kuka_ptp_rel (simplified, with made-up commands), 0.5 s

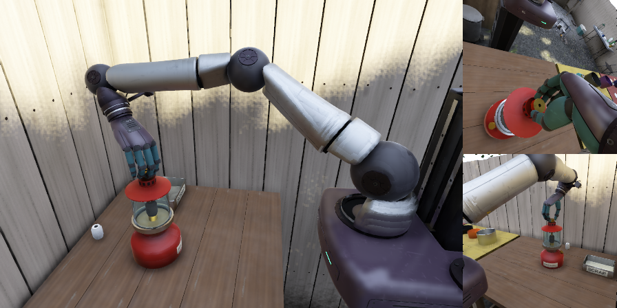R joints 33 65 53 45 -22 114 -137, 578 -106 1096, 0 0 -100, -80 60 0, 21, tips 15 30 124, 22 66 125, 4 68 125, -13 62 121, -28 63 109. Torso joints 769. Base. Camera 311 483 1457, 8 -88 -46, -100 -9 1

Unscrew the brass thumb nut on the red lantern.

PTP_REL {A1 15.28, A2 -10.03, A3 -1.05, A4 21.62, A5 17.72, A6 -33.26, A7 36.17}
GRIP(39.7)
SET_thumb({thumb_x -0.3, thumb_y -24.0, thumb_z 4.4})
SET_index({index_x 1.0, index_y 17.4, index_z 2.2})
SET_middle({middle_x -0.5, middle_y 12.2, middle_z 1.8})
SET_ring({ring_x 0.0, ring_y 11.8, ring_z 0.0})
SET_little({little_x -0.1, little_y 11.8, little_z 0.0})
